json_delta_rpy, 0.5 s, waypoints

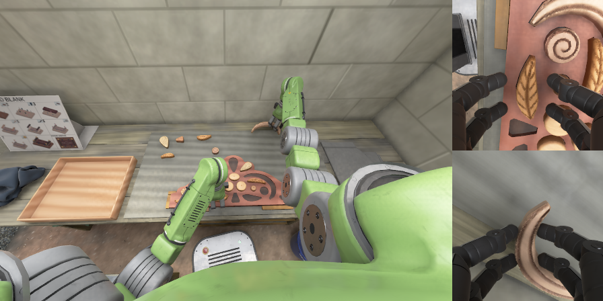R 632 -428 87, 1 0 -100, -42 91 0, 17, tips 18 -16 146, 18 17 146, -18 18 146, -18 -19 146. L 309 -21 73, 0 0 -100, 100 -7 0, 41, tips 19 27 147, 18 -30 147, -18 -30 147, -18 29 147. Base. Camera 103 -17 732, 55 -12 -83, -21 -98 0

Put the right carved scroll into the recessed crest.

{"right": {"position": {"x": 0.0, "y": 0.3, "z": 32.7}, "rotation": {"roll": 0.1, "pitch": 0.3, "yaw": 0.0}, "grip": 0.02, "thumb": {"thumb_x": -0.1, "thumb_y": 8.7, "thumb_z": -3.1}, "index": {"index_x": 0.0, "index_y": -13.4, "index_z": -5.1}, "middle": {"middle_x": 0.0, "middle_y": -15.2, "middle_z": -5.4}, "ring": {"ring_x": 0.0, "ring_y": 15.6, "ring_z": -5.5}}, "left": {"position": {"x": 0.2, "y": 0.3, "z": 15.4}, "rotation": {"roll": 0.1, "pitch": 0.0, "yaw": 0.0}, "grip": 0.29, "thumb": {"thumb_x": 0.0, "thumb_y": -1.6, "thumb_z": -0.3}, "index": {"index_x": 0.0, "index_y": 3.4, "index_z": 0.0}, "middle": {"middle_x": 0.0, "middle_y": 4.2, "middle_z": 0.0}, "ring": {"ring_x": 0.0, "ring_y": -3.2, "ring_z": 0.0}}}
